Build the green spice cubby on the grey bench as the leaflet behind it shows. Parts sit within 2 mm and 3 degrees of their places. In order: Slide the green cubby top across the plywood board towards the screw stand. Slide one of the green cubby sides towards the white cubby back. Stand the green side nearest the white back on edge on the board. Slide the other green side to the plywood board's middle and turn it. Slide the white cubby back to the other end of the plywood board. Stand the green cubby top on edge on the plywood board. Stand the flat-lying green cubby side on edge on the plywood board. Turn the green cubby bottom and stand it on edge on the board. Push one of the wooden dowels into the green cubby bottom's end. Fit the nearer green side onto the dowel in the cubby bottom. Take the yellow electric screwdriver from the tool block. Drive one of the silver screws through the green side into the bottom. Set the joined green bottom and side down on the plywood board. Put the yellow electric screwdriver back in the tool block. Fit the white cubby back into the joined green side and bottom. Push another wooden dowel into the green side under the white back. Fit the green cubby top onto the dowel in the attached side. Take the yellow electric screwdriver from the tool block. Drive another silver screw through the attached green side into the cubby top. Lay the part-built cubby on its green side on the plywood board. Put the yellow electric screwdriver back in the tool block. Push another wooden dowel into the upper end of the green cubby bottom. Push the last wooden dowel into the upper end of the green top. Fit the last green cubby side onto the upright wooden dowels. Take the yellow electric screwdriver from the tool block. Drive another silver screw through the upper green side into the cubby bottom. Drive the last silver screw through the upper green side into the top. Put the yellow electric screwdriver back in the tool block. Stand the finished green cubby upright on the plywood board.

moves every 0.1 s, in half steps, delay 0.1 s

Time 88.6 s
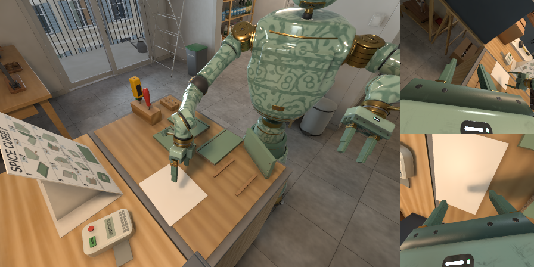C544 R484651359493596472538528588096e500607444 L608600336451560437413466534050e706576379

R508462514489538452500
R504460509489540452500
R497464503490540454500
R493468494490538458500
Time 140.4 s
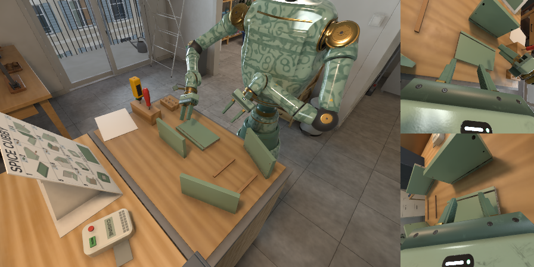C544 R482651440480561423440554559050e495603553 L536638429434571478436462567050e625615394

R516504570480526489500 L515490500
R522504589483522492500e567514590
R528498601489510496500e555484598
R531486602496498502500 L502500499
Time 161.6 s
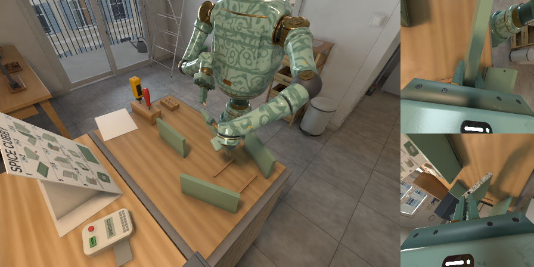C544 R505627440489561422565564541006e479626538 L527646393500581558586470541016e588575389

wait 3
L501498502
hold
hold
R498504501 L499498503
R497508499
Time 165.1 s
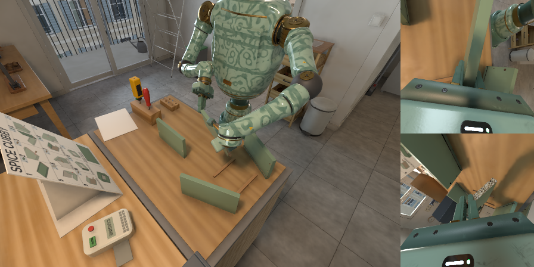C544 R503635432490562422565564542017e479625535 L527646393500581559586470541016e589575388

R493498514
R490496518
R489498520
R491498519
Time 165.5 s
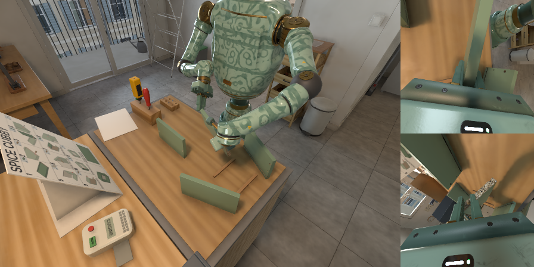C544 R502635434490562422565564542015e478625537 L527646393500581558586470541016e588575389

R493498514
R498498505499500498485
R502500499
R504500494500500500500
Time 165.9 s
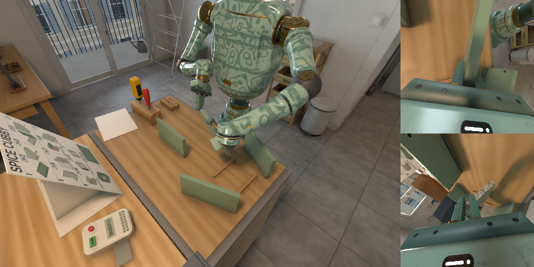C544 R501635436490562422565563542000e476625540 L527646393500581558586470541016e588575389

R507500490
R508500488
R510500484
R512500479
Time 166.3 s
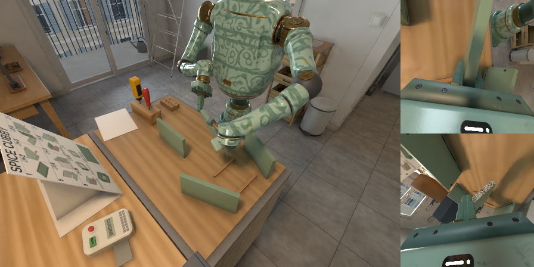C544 R501635434490562422565563542000e477625538 L527646392500581558586470542016e589575388

R515502476
R519502474
R519502474
R519500474
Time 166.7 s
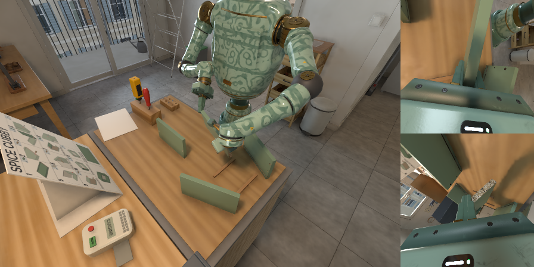C544 R503635432489563423565563542000e479625535 L528646391500582558586470542016e589575388

R518500477
R517500479
hold
R514500483
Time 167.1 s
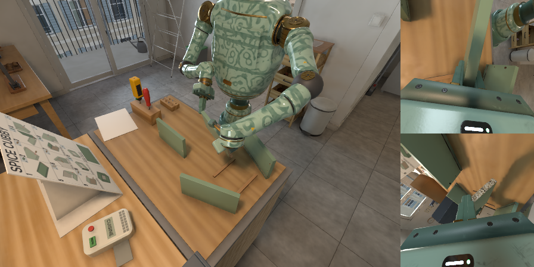C544 R503635430488563423565564542000e480626533 L529646391500582558585470542016e589575388

R514500483 L487496524
hold
R513500485
R510498493
R503498503
R492498517499496498500
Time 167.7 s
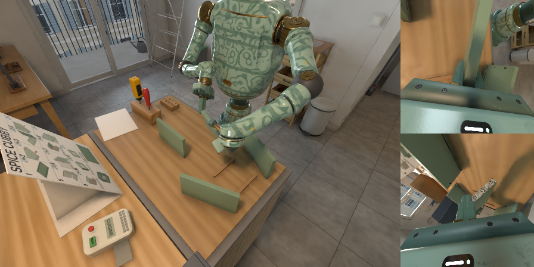C544 R503635431489563423565563542000e480626533 L528646391500582558586470542016e589575388

R479498527504498498540
R463500521513498499540
R451500509523498498540e462474484
R447502493532498499517
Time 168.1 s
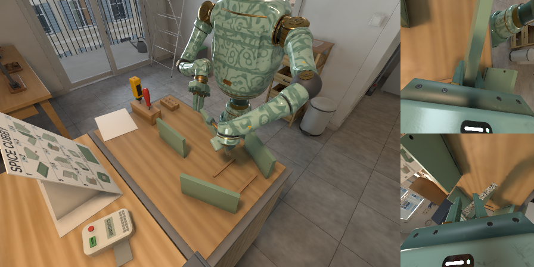C544 R498635435491567427565560547040e476624537 L527646394500581558586470541016e588575389

R442502484539498498500
R442500482540500497500
R441498481540500497500
R439498481538502496500
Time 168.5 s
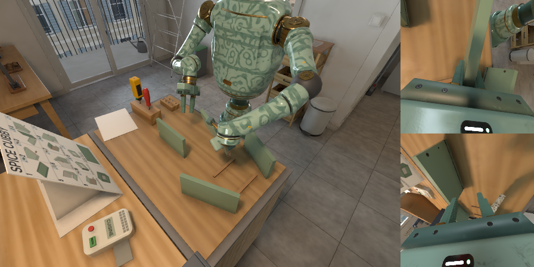C544 R485636432492585448566544561045e470616526 L527646393500581558586470541016e588575389

R436496480540504495500
R435492481540504495500
R436490480538504496500
R434488479537506494500
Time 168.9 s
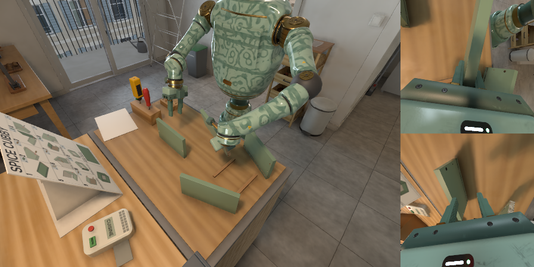C544 R472635427495596474568522570045e466605512 L527646393500581558586470541016e588575389

R436488480536506493500
R449488484528506494500
R463492490521506497500
R480496496511504500500
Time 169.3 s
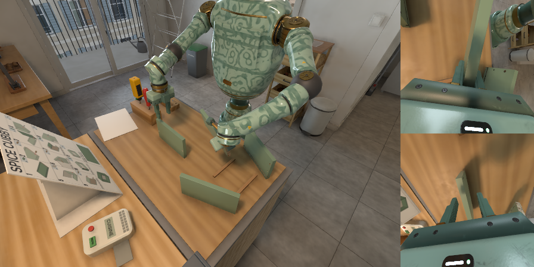C544 R460633423500600497571502570045e468589497 L527646393500581558586470541016e588575389

R493498499
hold
hold
R499512503
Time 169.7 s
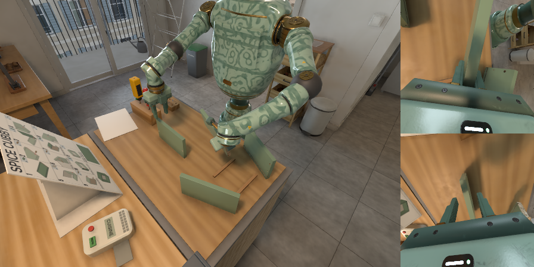C544 R458632423500600500572500569045e470585493 L527646393500581558586470541016e588575389

R496528502
R495550502
R495566502499500498500
R495572502497500499500
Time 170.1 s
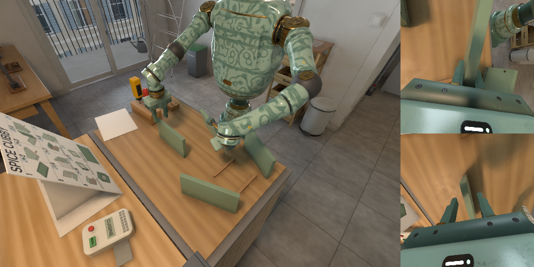C544 R457640423500600500572500569045e471587493 L527646393500581558586470541016e588575389

R495568502497500499500
R496554502
R498540501
R500522500
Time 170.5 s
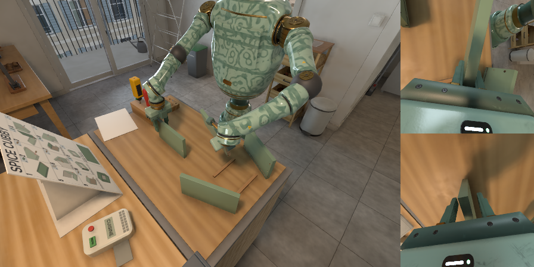C544 R456654423501600499572499569045e474590493 L527646393500581558586470541016e588575389

R502510499
R501504502
hold
hold
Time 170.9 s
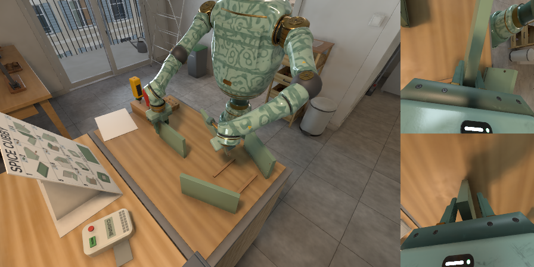C544 R456656423501600499572500569045e475591492 L527646393500581558586470541016e588575389

R500498500500500500460
R500498500500500500460
R500498500500500500473
hold
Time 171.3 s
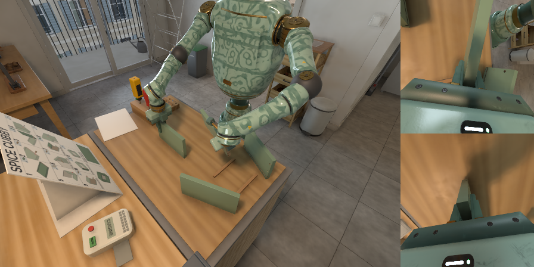C544 R456656423501600499572500569016e475591492 L527646393500581558586470541016e588575389

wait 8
R501490502
R503480503500504500500
R511466504500512500500
R519456507503524501500
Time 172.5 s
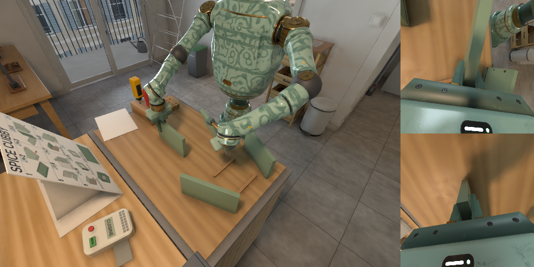C544 R456654423501600500573500568016e474591493 L527646393500581558586470541016e588575389

R530450513507540501500
R539454518511552500500
R544460520511558500500
R547464521512560501500
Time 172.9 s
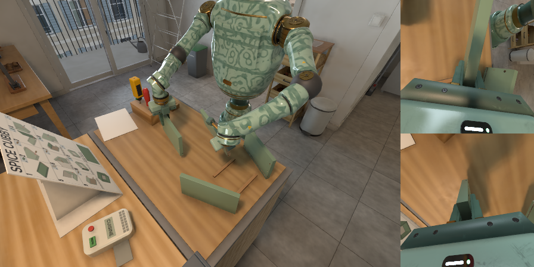C544 R462645425500600505588498547016e473592494 L527646393500581558586470541016e588575389

R550468519513562501500e502494495
R552474518513562499500
R549480517511560500500
R550484519512560501500
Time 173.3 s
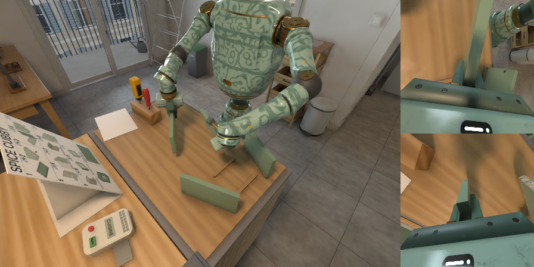C544 R472639429503599514600496504016e474592493 L527646393500581558586470541016e588575388

R550490519512562501500
R551494516512562501500
R553500516511562500500
R553504516511562500500
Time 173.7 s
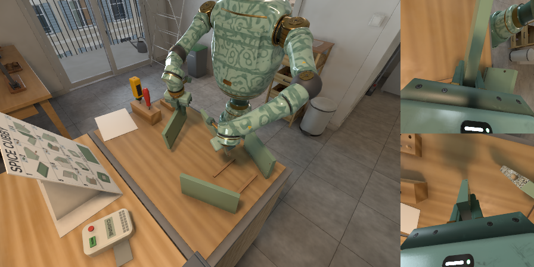C544 R482637433509598520592500460016e473590493 L527646393500581558586470541016e588575388

R553510516512562501500
R551514512512560501500e504512505
R547518512511554500500
R539516509507544501500
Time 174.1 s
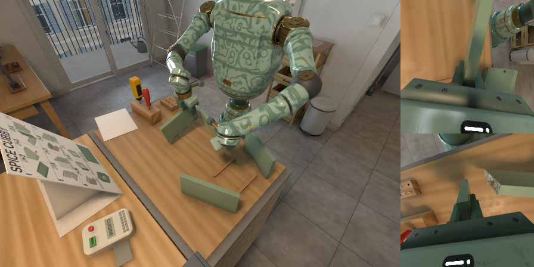C544 R493640436518596523565506424016e473591494 L527646393500581558586470541016e588575388

R525510506505528502500
R512504503503514501500
hold
hold
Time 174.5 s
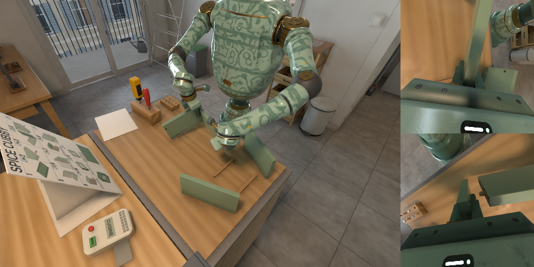C544 R499643437523594524546510412016e473593495 L527646393500581558586470541016e588575388

hold
R501496497498500501500
R502496495496500502500
R505496491
R508496488
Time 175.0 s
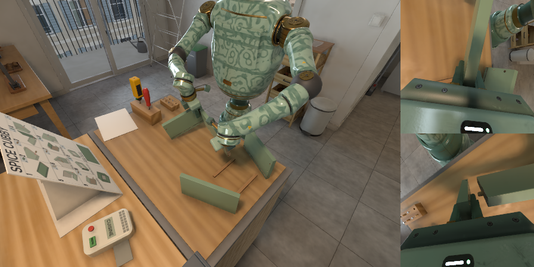C544 R499643436523595523546510412016e473593495 L527646393500581558586470541016e588575388

R506496489498502501500
R505498491
R506498493
R507498490
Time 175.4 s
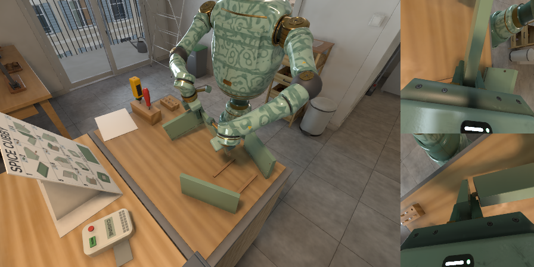C544 R500642434524595522545509411016e475592493 L527646393500581558586470541016e588575388

R506498489
R508498488
R509498485
R510498482
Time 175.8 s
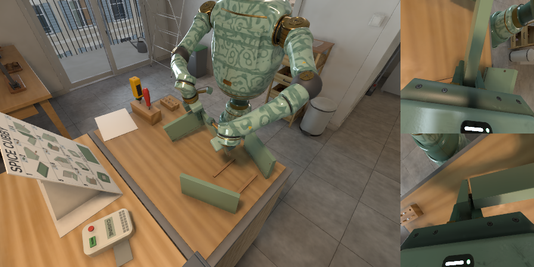C544 R501643432523595522545509411016e477592491 L527646393500581559586470541016e589575388

R511498482
R512498483
R511496486
hold
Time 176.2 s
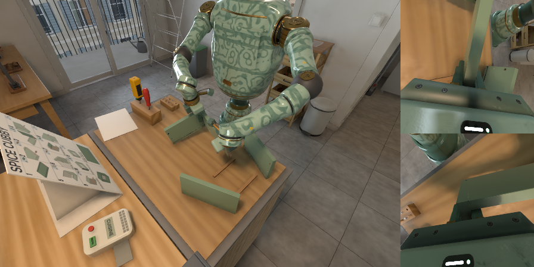C544 R502643429523595522546509412016e481590489 L528646392500581558586470542016e589575388

hold
hold
R507496497
R506496499
R502494505
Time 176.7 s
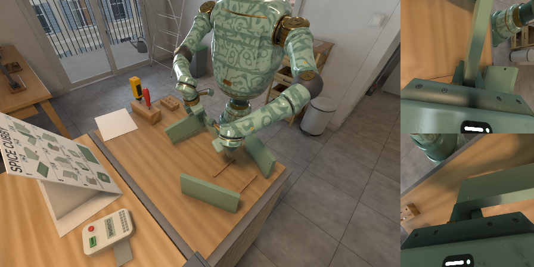C544 R502643429523595522546509412016e481590488 L528646391500581558586470542016e589575388

R499496512500502500520
R498498510 L496498511
R497498508
R497492503
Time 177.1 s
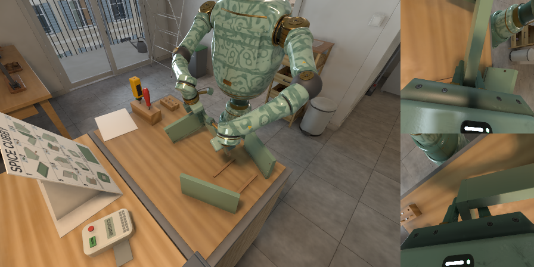C544 R502643431523595522546509412036e479591490 L527646393500582558586470541016e589575388

R496480500
R490458493
R482438489498500501530
R466430483497494503500
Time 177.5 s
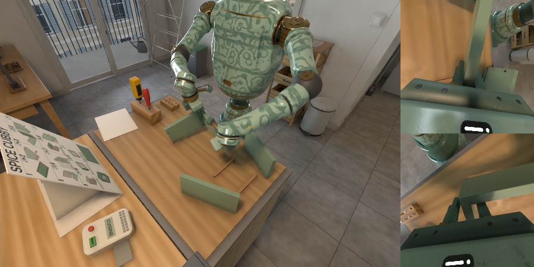C544 R500638430523595522546509411036e477588490 L527646393500582558586470541016e589575388

R446430483494486507500e492454486
R421444485490476511500
R398460489488468517500
R385468493487460519500
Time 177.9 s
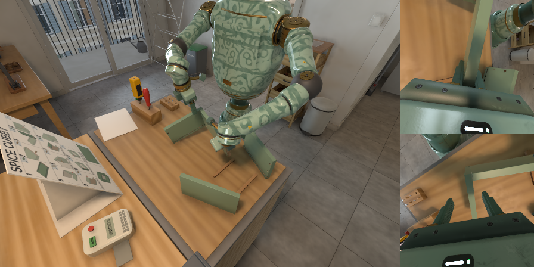C544 R489625426517597519554507416066e474579487 L527646393500582558586470541016e589575388

R383468498487456519500
R384466506488452521500
R386464514489448520500
R390462523493446519500
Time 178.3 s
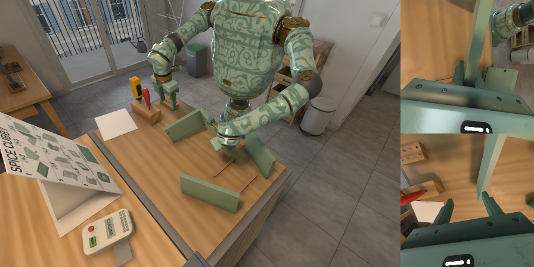C544 R465618426499599512576509436066e468575490 L527646393500582558586470541016e589575388

R391462531497444517500
R401462543499440513500
R411466551503438512500e447498559
R422470561505438506500e443492569
